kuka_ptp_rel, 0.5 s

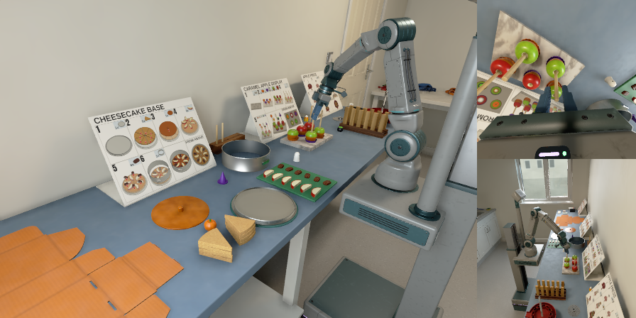R joints 2 14 -25 112 26 51 -81, 502 -131 147, 20 17 -96, -64 77 0, 22. Torso joints 481. Base. Camera -162 1148 544, 61 -68 -42, -73 -68 3

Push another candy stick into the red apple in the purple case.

PTP_REL {A1 -4.74, A2 -1.14, A3 1.55, A4 -6.51, A5 -3.67, A6 5.04, A7 10.43}
